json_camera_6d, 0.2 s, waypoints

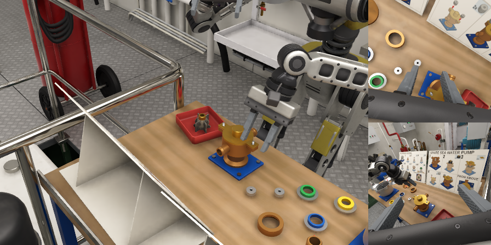R 86 -307 1160, -18 79 -58, -98 -10 17, 110. L 167 44 990, -34 86 37, -78 -48 40, 45. Base. Camera 777, -1 -81 -59
{"right": {"position": [0.086, -0.307, 1.160], "rotation": [-0.074, -0.604, -0.793, -0.980, -0.101, 0.169], "gripper": 0.110}, "left": {"position": [0.167, 0.044, 0.990], "rotation": [-0.526, 0.153, -0.836, -0.779, -0.481, 0.403], "gripper": 0.045}, "base": [0.000, 0.000, 0.000]}

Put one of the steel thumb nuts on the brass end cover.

{"right": {"position": [0.086, -0.307, 1.160], "rotation": [-0.074, -0.604, -0.793, -0.981, -0.101, 0.168], "gripper": 0.110}, "left": {"position": [0.168, 0.065, 0.995], "rotation": [-0.440, 0.275, -0.855, -0.860, -0.404, 0.312], "gripper": 0.045}, "base": [0.000, 0.000, 0.000]}
